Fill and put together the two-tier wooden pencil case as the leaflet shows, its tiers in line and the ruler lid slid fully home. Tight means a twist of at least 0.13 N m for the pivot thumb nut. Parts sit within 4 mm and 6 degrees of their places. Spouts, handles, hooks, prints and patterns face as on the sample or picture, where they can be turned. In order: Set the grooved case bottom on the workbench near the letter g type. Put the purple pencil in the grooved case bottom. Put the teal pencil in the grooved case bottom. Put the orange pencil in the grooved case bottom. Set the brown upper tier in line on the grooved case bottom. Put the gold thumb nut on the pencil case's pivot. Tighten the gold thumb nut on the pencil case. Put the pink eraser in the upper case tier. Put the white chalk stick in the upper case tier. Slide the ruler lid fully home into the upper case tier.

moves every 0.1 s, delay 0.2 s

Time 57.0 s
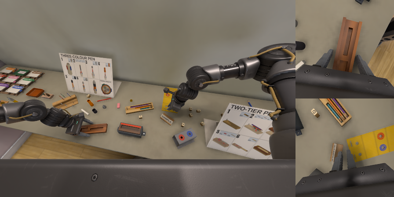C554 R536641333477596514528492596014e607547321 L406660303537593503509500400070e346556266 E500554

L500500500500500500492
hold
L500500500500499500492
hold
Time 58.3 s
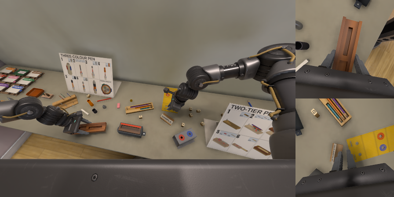C554 R536641333477596514528492596014e607547320 L407651303537593504509500400056e345553262 E500554

L536477513
L546483517499498500500e518494546
L551488519500498500500e524493553
L553491519500498500500
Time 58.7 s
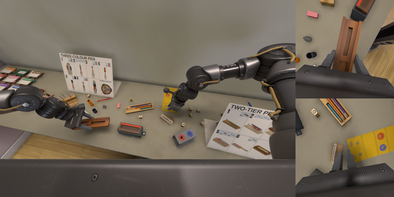C554 R536641333477596514528492596014e607547321 L420641308537593504511500401056e349550273 E500554

L553494518500498500500
L553498518500498499500
L553501519500498499500
L553503519500498500500e545502547
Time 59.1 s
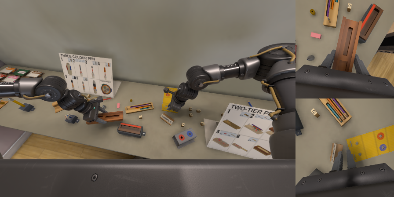C554 R536641333477596514528492596014e607547321 L439638315536593505514500401056e358549290 E500554

L553504519501498500500e547501543
L552505518501498500500
L552506518501498500500
L551507518500498500500
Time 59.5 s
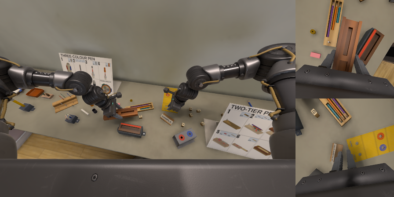C554 R536641333477596514528492596014e607547320 L464641324536593506517500401056e382551313 E500554

L547507517500498499500
L542507515500498499500
L529507510
L517505506
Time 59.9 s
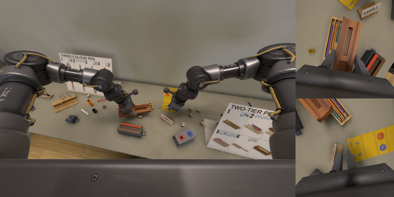C554 R536641333477596514528492596014e607547320 L481643330536593507519500402056e397554321 E500554

hold
L501500500
hold
hold
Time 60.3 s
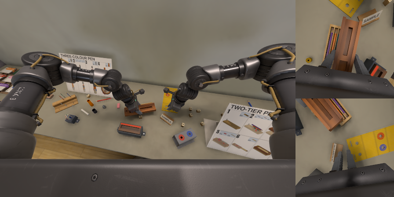C554 R536641333477596514528492596014e607547321 L488645332537593507520500402056e406556325 E500554

hold
L498500507e502495501
L496500515e499497500
L494501523e500497500
L494501525e500498500
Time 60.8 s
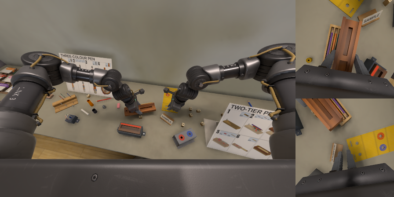C554 R536640333477596514528492596014e607547321 L487645334537593507520500402056e406555325 E500554

L495503520501499500500
L497504513
L498506506
L499508501
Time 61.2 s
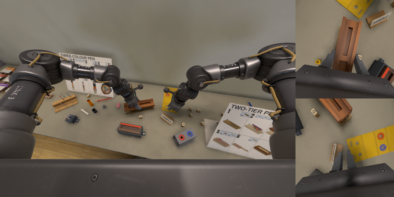C554 R536641333477596514528492596014e607547320 L485646343537593508521500402056e406555324 E500554

L500511500
L500513500
L500514500
L500514500
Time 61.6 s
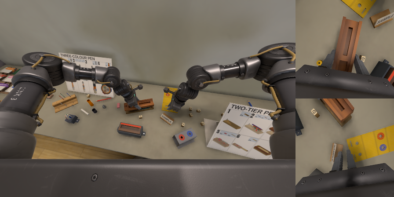C554 R536641333477596514528492596014e607547321 L485649344537593508521500402056e406557325 E500554

L500511499
L500507500
L500503500
hold
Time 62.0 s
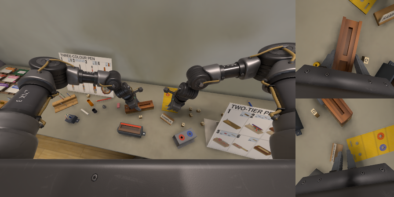C554 R536641333477596514528492596014e607547320 L485655344537593508521500402056e407562324 E500554

hold
L500500500
L500500500500500500512
hold
hold
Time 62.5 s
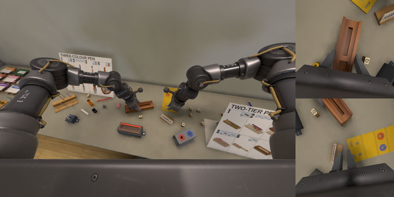C554 R536641333477596514528492596014e607547321 L485656344537593508521500402056e407562324 E500554

hold
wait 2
L500492499
L500484500
L500476501499499500500
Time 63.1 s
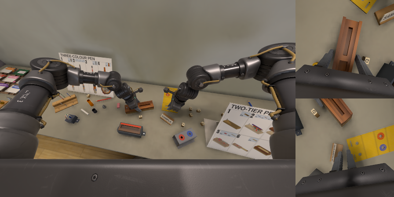C554 R536641333477596514528492596014e607547320 L485655344537593508521500402068e407562324 E500554

L499474501498497501492
L497479503496492502500
L495486505495488502500
L493494506494484503492
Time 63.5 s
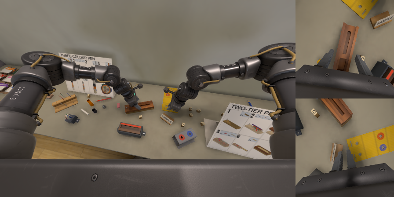C554 R536641333477596514528492596014e607547321 L485646344536593507524499403065e406556325 E500554

L492498507493482503500
L493500507493481503492
L493501507493481503500
L493501507493481504492
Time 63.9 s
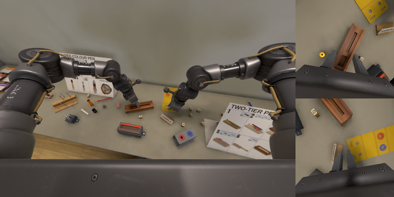C554 R536641333477596514528492596014e607547321 L482644347530595506549491413044e407553325 E500554

L492500507494481504500
L492500508495481504500
L492500507495480504500e507497502
L493500507495480504500e508496502
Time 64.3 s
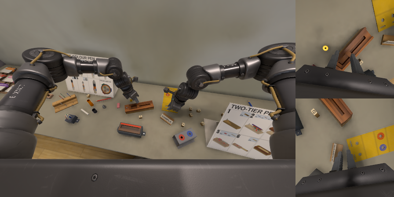C554 R536641333477596514528492596014e607547321 L478644350523597505571487431036e409553326 E500554

L493500507495480504500
L492501507495480504500
L492500508496481504500
L492500508496481504500
